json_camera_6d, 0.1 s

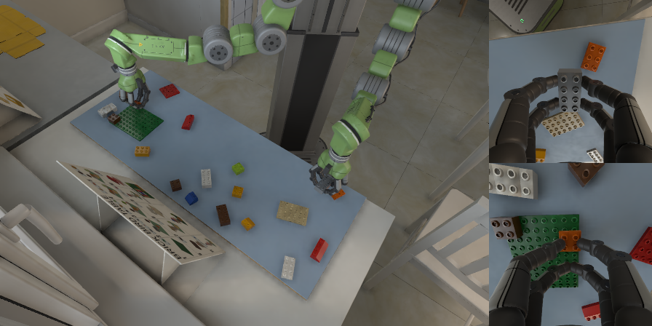R -405 -229 1198, -5 58 81, 56 -66 51, 15, tips 19 -14 146, 18 17 147, -18 5 143, -18 -5 143. L 259 66 1008, -5 58 81, 71 59 -38, 25, tips 19 19 146, 18 -22 146, -18 -21 146, -18 20 146. Base. Camera 919, 6 -58 -81
{"right": {"position": [-0.405, -0.229, 1.198], "rotation": [-0.830, -0.477, 0.289, 0.555, -0.659, 0.508], "gripper": 0.015, "thumb": [0.019, -0.014, 0.146], "index": [0.018, 0.017, 0.147], "middle": [-0.018, 0.005, 0.143], "ring": [-0.018, -0.005, 0.143]}, "left": {"position": [0.259, 0.066, 1.008], "rotation": [0.705, -0.552, 0.445, 0.707, 0.595, -0.383], "gripper": 0.025, "thumb": [0.019, 0.019, 0.146], "index": [0.018, -0.022, 0.146], "middle": [-0.018, -0.021, 0.146], "ring": [-0.018, 0.020, 0.146]}, "base": [0.000, 0.000, 0.000]}

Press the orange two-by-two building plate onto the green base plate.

{"right": {"position": [-0.409, -0.231, 1.200], "rotation": [-0.830, -0.482, 0.280, 0.554, -0.658, 0.510], "gripper": 0.000, "thumb": [0.019, 0.008, 0.135], "index": [0.018, -0.018, 0.127], "middle": [-0.018, -0.016, 0.130], "ring": [-0.018, 0.017, 0.130]}, "left": {"position": [0.259, 0.066, 1.008], "rotation": [0.705, -0.552, 0.444, 0.707, 0.595, -0.382], "gripper": 0.010, "thumb": [0.019, -0.012, 0.130], "index": [0.018, 0.023, 0.118], "middle": [-0.018, 0.023, 0.120], "ring": [-0.018, -0.021, 0.122]}, "base": [0.000, 0.000, 0.000]}
